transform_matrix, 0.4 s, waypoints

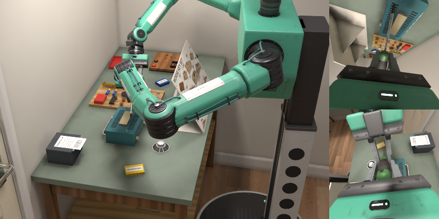R 579 -30 263, -1 74 -67, 100 1 0, 38. L 578 -1 240, 0 -62 -79, 100 1 0, 26. Base. Camera 278 1639 1245, 8 -83 -55, -99 -10 0
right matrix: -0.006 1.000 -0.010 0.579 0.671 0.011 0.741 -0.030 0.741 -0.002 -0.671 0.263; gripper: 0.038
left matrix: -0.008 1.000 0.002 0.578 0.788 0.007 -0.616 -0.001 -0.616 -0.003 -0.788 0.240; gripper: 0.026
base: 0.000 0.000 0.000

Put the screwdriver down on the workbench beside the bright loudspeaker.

right matrix: -0.005 1.000 -0.010 0.579 0.671 0.011 0.741 -0.034 0.741 -0.003 -0.671 0.266; gripper: 0.054
left matrix: -0.003 1.000 0.008 0.578 0.788 0.007 -0.615 -0.001 -0.615 0.004 -0.788 0.241; gripper: 0.000
